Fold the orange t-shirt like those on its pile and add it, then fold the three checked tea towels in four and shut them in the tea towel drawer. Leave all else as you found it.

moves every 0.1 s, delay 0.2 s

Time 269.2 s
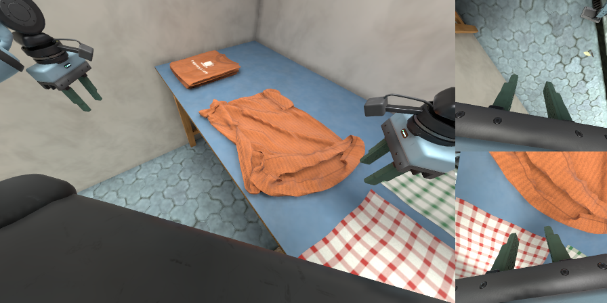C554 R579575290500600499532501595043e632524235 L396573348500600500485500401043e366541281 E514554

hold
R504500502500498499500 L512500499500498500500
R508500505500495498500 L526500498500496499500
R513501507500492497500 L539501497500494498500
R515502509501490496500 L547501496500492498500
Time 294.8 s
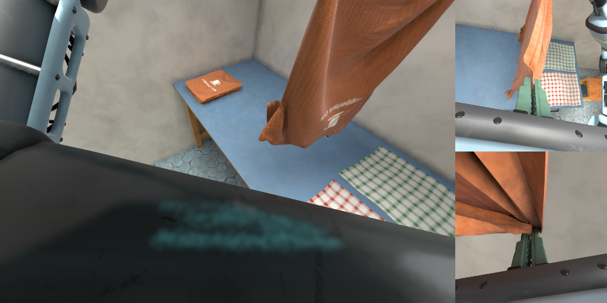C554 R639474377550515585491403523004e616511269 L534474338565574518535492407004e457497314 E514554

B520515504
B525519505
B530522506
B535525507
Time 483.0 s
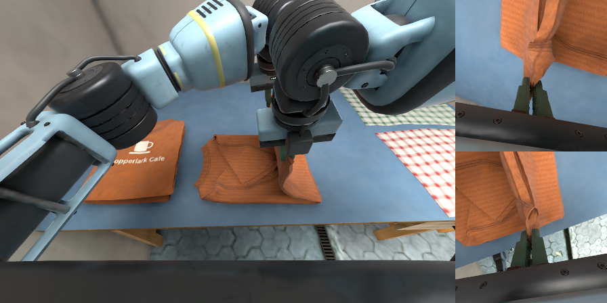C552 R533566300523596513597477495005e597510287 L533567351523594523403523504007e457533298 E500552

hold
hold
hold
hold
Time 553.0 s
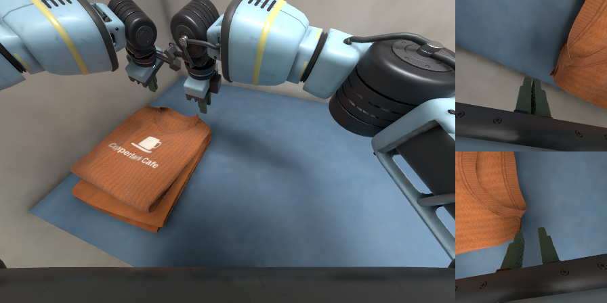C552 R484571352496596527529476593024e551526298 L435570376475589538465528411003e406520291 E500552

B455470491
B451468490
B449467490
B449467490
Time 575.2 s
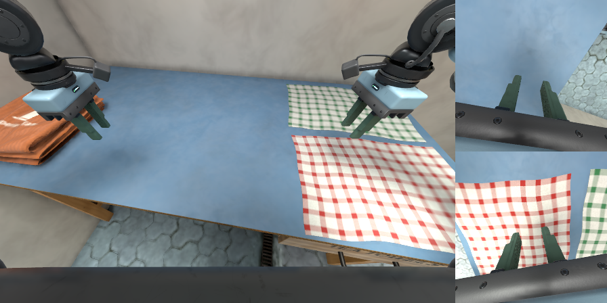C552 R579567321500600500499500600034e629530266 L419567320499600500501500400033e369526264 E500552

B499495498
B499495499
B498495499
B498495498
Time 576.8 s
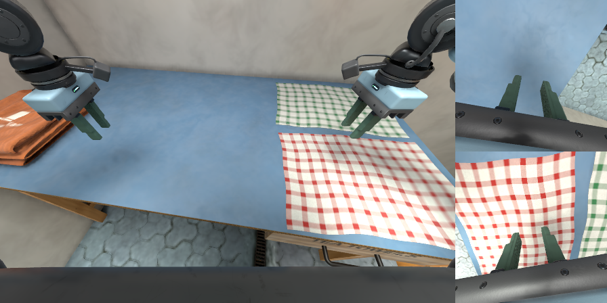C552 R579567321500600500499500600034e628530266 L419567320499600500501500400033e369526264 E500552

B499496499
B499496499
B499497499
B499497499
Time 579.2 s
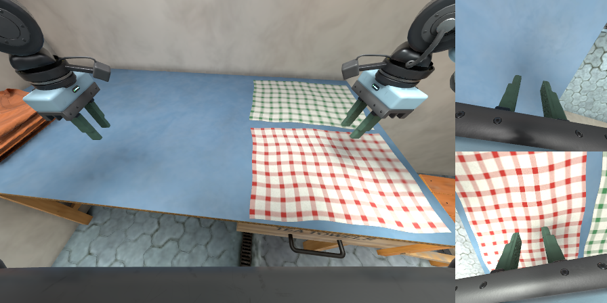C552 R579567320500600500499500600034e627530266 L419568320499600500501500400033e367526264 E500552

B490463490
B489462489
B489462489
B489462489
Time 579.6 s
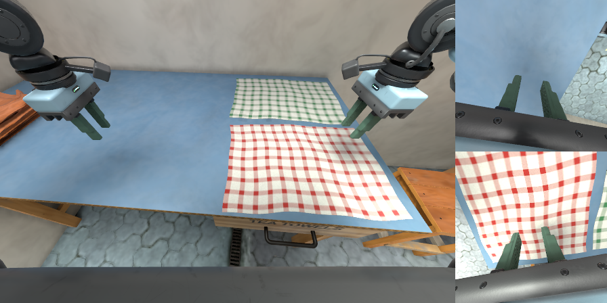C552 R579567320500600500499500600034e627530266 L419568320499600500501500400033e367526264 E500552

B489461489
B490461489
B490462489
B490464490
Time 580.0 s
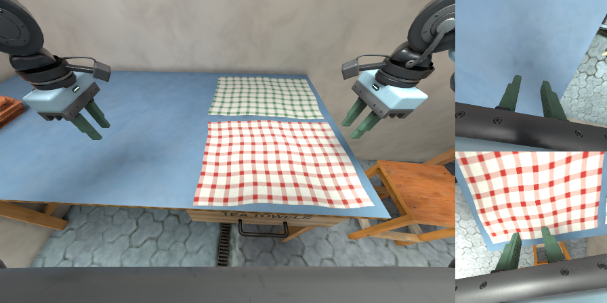C552 R579567320500600500499500600034e627530266 L419568320499600500501500400033e367526264 E500552

B490465490
B491467490
B492470491
B492472492
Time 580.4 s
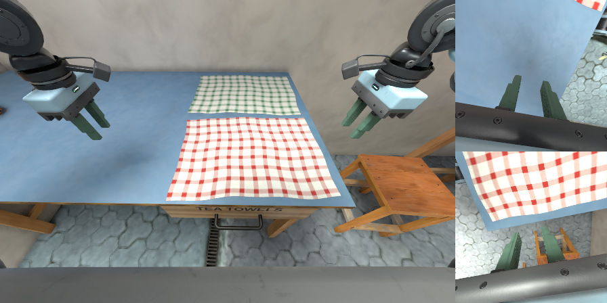C552 R579567321500600500499500600034e627530267 L419567320499600500501500400033e367526264 E500552

B493475493
B494478494
B495481495
B496485496
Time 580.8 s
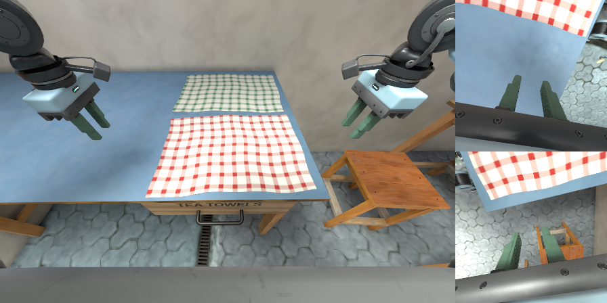C551 R579567321500600500499500600034e627530266 L419567320499600500501500400033e368526264 E500552

B497489497
B498493498
B499496499
hold
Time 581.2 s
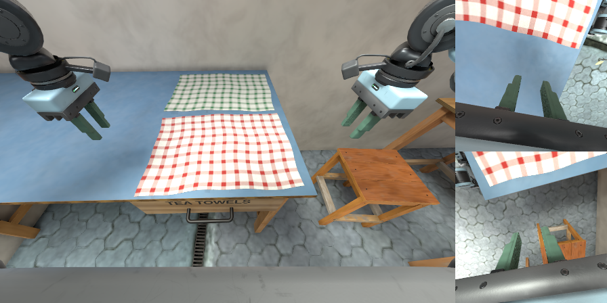C552 R579567321500600500499500600034e628530266 L419567320499600500501500400033e369526264 E500552

hold
hold
B506500505
B516499516
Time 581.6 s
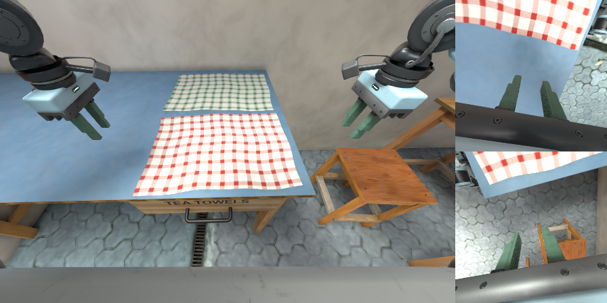C552 R579567321500600500499500600034e629530265 L419567320499600500501500400033e369526264 E500552

B525499524
B524499523
B514500512
hold
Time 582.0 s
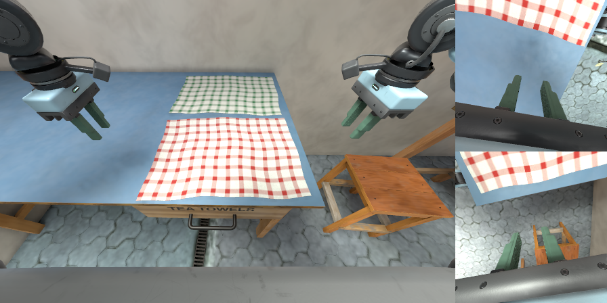C552 R579567320500600500499500600034e629530263 L419567320499600500501500400033e370526263 E500552

hold
hold
hold
hold
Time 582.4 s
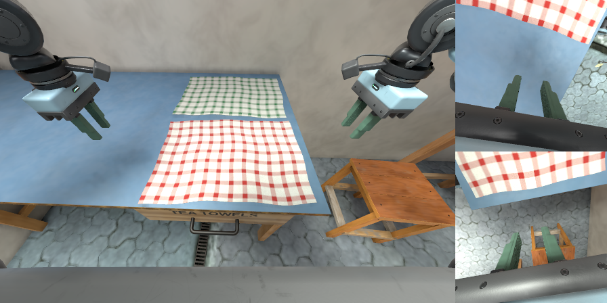C551 R579567321500600500499500600034e629530266 L419567320499600500501500400033e369526264 E500552

hold
hold
R492500510 L509500511
R483501522 L520501523
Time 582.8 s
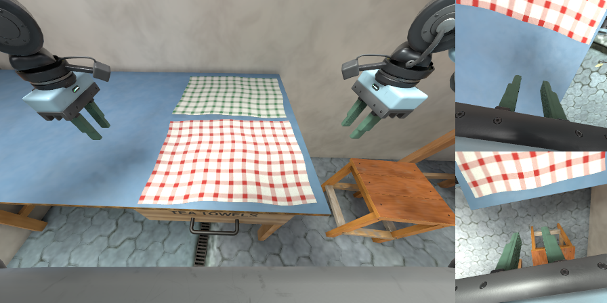C552 R579567321500600500499500600034e629530266 L419567320499600500501500400033e369526264 E500552

R476504533 L529503534
R472506538 L533505540
R472507539 L533507540e537496533
R474509537 L531509538
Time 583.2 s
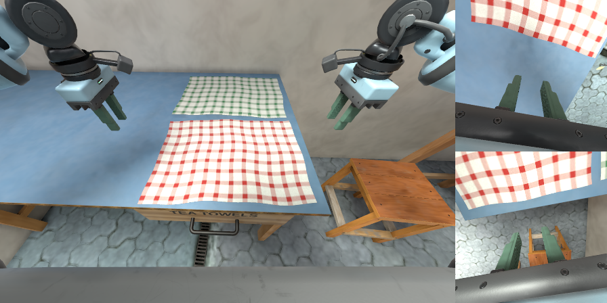C552 R572568331500600499499501600034e622529273 L428568331499600500501500400033e376525272 E500552

R477511534501501500500 L527509536
R480512532 L523512534
R485514531 L518514531
R488516528 L515515529501501499500
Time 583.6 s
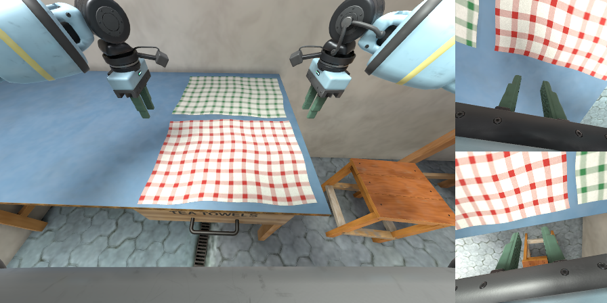C552 R561572346500600499500501600034e608530285 L441572347499600499501500400033e393525285 E500552

R492517525 L511516526
R495520524 L507519524
R498528521 L503528521
R499535518 L501535518
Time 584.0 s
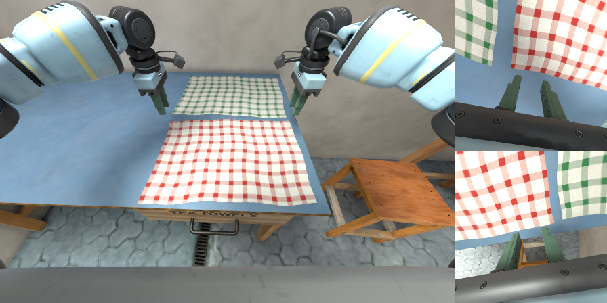C552 R557579358500600500500500600034e596532292 L447579359500600500500500400033e406529293 E500552

R500532513 L499532514e514512505
R500523508 L499523509e510509504
R501512504 L500512504e505505502
L500505500e501504502
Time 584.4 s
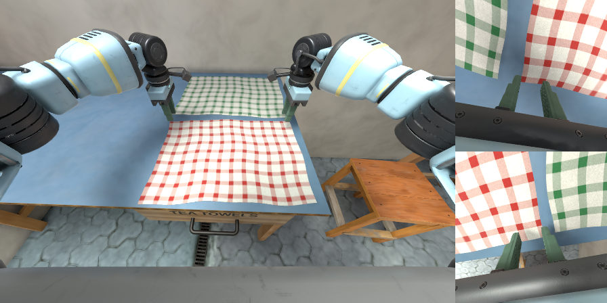C552 R556592365500600500500500600034e588539295 L447592366500600500500500400033e414535296 E500552

R500499501 Le499498500
hold
hold
hold
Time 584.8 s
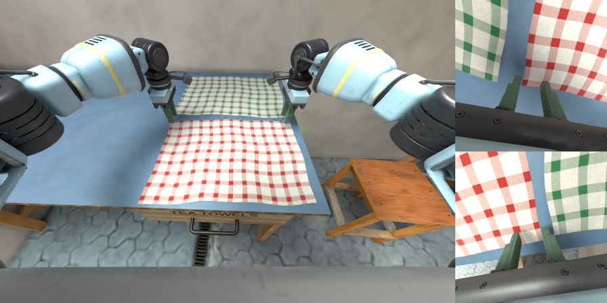C552 R556594366500600500500500600034e587540296 L447594366500600500500500400033e415537297 E500552

hold
L500500500
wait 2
R501503500 L500503500
R501507501 L500507501
R502511502 L500511501
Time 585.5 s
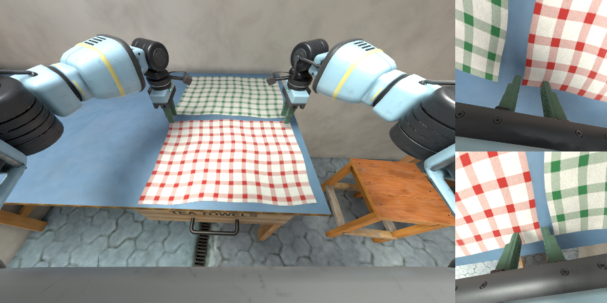C552 R556594366500600500500500600034e587540296 L447594366500600500500500400033e415536297 E500552

R502512502 L500513501499500501500
R502511501 L499511501
R501508501 L499508501
hold
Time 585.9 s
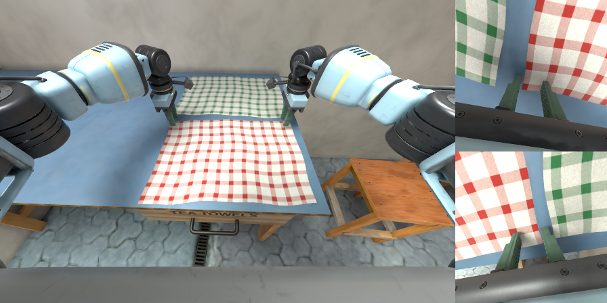C552 R557598367500600500500500600034e586542296 L447599367500600499500499400033e416539297 E500552

R500501500 L500501500
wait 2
L500501500
R500501500 L500502500
R500503500 L500503500
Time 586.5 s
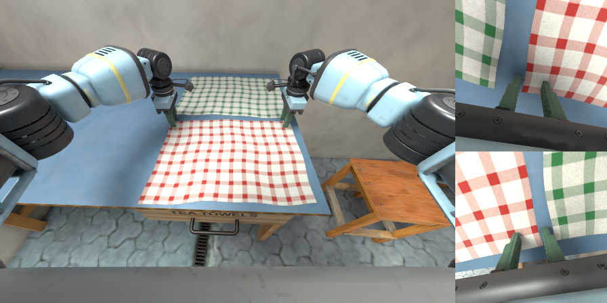C552 R557600367500600500500500600034e586543296 L447600367500600499500499400033e416540297 E500552

R500504500
R500504500 L500503500
hold
R500504499500500500494 L500503499500500500495
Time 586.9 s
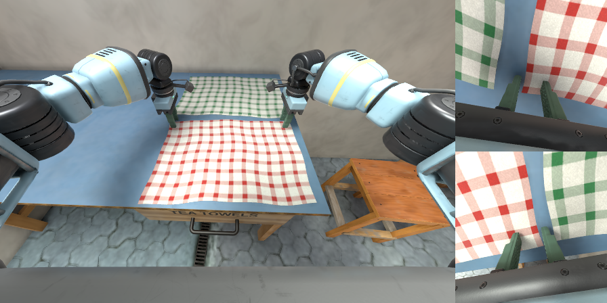C551 R557600367500600500500500600034e586543296 L447601367500600500500500400033e417540297 E500552

R500504498 L500503498
R500504497500500500494 L500503498500500500495
R500503497 L500503497
R500504497500500500492 L500503497500500500493
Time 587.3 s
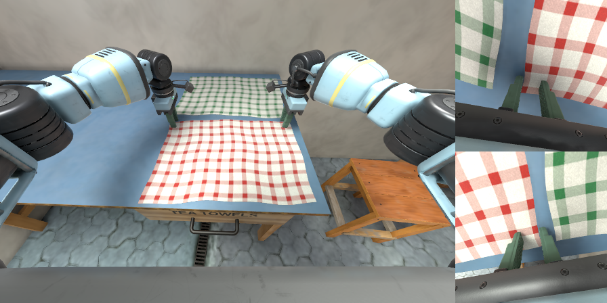C551 R557600366500600500500500600024e586544296 L447601367500600500500500400024e416540297 E500552

R500504496 L499503497
R501504496500500501495 L500503497500500500493
R501504496 L500503496
R501504497500500500494 L499504496500500500493
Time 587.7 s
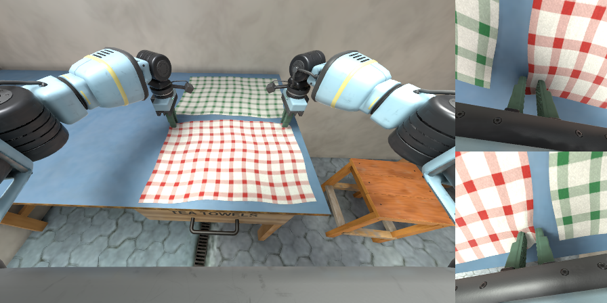C551 R557600365500600500500500600012e588544295 L447601365500600500500500400014e414540297 E500552

R500504496499500499494 L499503496500500500493
R501504497 L498504497499500501495
R501504498 L498504498499500501495
hold
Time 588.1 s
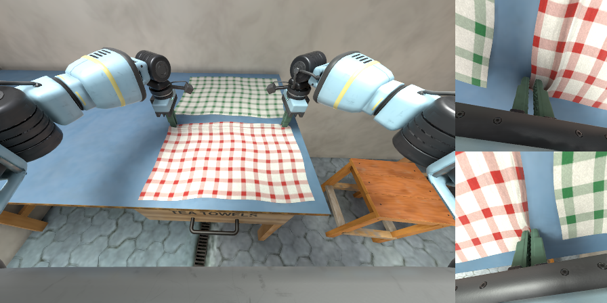C551 R557600364500600500500500600003e590544295 L447600364500600500500500400007e412540296 E500552

R501504499 L498505499
hold
hold
L497506500500500500500
hold
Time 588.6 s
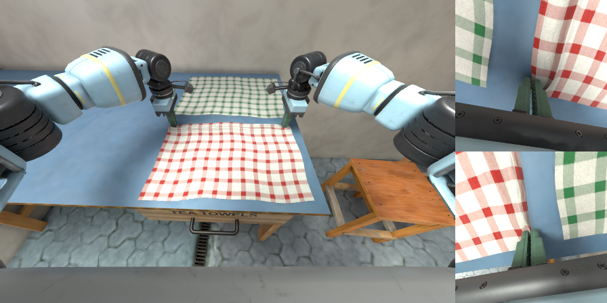C551 R557600363500600500500500600003e590544295 L447600364500600500500500400006e412540296 E500552

L497504500
hold
R501500497 L497500498
R501494495 L496495495
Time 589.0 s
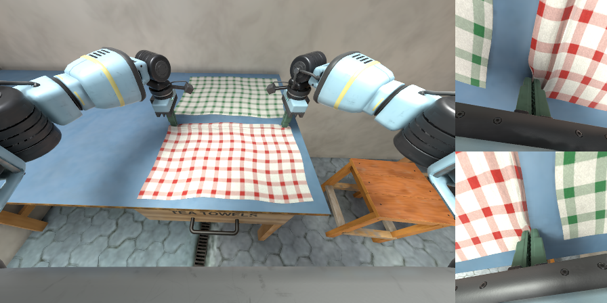C551 R557600363500600500500500600003e590544294 L447600364501600500500500400002e411540296 E500552

R501486491501500500500 L496488492500500501500
R500479488502501500500 L497481489502500501500
R501477486503501500500 L497478487504500501500
R500477485504500500500 L498478486505500500500
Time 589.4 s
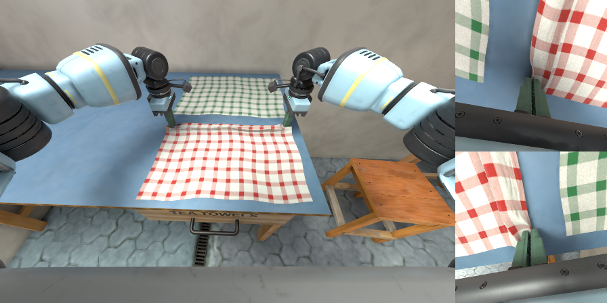C552 R557596360500600501500499600003e593542293 L447597361500600500500500400002e409538295 E500552

R500478485505500500500 L498478486505500500500
R500479484505500500500 L498478485505500500500
R500479484506500500500 L498478485506500500500e480486488
R500478484507500499500 L498479484507500500500
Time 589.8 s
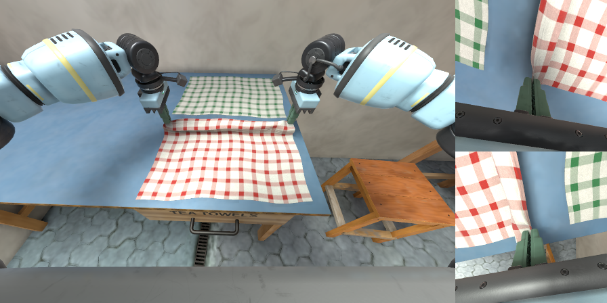C552 R557587354500600508501492600003e602538289 L446587355500600508500508400002e400534291 E500552

R500479483507500499500 L498479484507500501500
R500479483508500500500 L498479484507499501500
R501483486506500500500 L498483487506499500500
R501487489504500500500 L499487490505500500500
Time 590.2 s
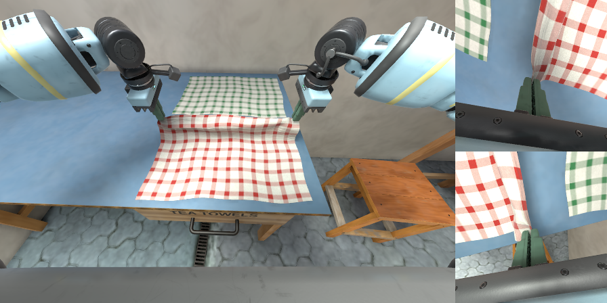C552 R556578347500598518500482598003e609534285 L445578348500598518499518402002e392528286 E500552

R500493494502500500500 L499493494
hold
hold
hold
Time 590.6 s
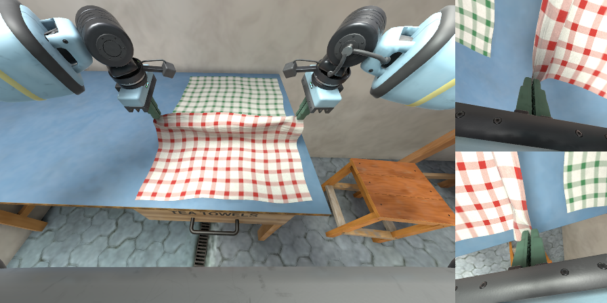C552 R556573343500597524500476597003e614533281 L445573344500597524500524403002e387526282 E500552

hold
hold
B499500500
B497500500
B495500500
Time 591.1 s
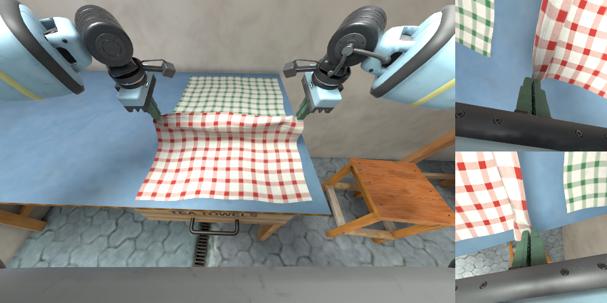C552 R556573343500597524500476597003e614533281 L445573344500597523500523403002e387526282 E500552

B493501500
B491501500
B491501500
B492501500
